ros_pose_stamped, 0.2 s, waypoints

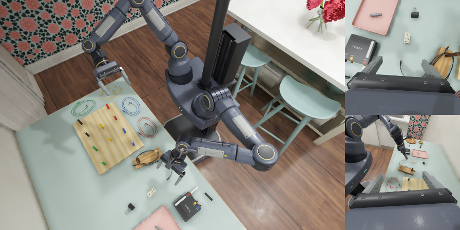R 462 -59 322, -15 86 -49, 94 28 21, 110. L 428 365 85, 50 18 -85, 34 -94 0, 110. Camera 507 564 1043, -24 -44 -87, -88 48 0
right_pose: {position: {x: 0.4624, y: -0.0590, z: 0.3223}, orientation: {x: -0.473, y: -0.723, z: -0.370, w: 0.343}}
right_gripper: {position: 0.1100}
left_pose: {position: {x: 0.4280, y: 0.3654, z: 0.0855}, orientation: {x: -0.947, y: -0.166, z: -0.271, w: 0.048}}
left_gripper: {position: 0.1100}

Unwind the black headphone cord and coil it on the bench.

right_pose: {position: {x: 0.4625, y: -0.0589, z: 0.3224}, orientation: {x: -0.472, y: -0.723, z: -0.371, w: 0.342}}
left_pose: {position: {x: 0.4289, y: 0.3659, z: 0.0747}, orientation: {x: -0.947, y: -0.166, z: -0.271, w: 0.048}}
left_gripper: {position: 0.0700}
